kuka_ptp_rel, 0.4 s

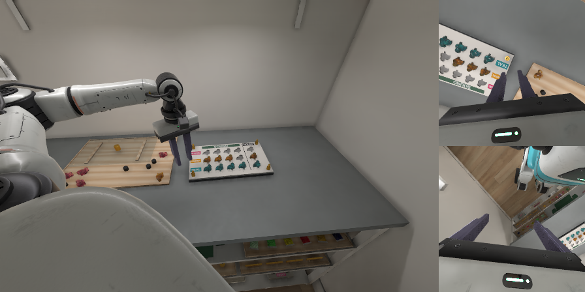R joints -8 136 52 107 -34 103 -130, 292 -231 383, 0 0 -100, 0 100 0, 128. L joints 87 89 -86 113 -90 90 -75, 361 445 77, 1 0 -100, -99 17 -1, 33. Torso joints 325. Base. Head 43 39. Camera 133 58 485, 57 53 -63, 68 -73 0

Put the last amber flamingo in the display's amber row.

R: PTP_REL {A1 0.08, A2 0.22, A3 -0.07, A4 -0.34, A5 0.14, A6 0.15, A7 -0.17}
L: PTP_REL {A1 0.77, A2 12.48, A3 -2.93, A4 4.99, A5 -0.45, A6 -1.83, A7 -34.66}
SET_torso({t1 -1.5})
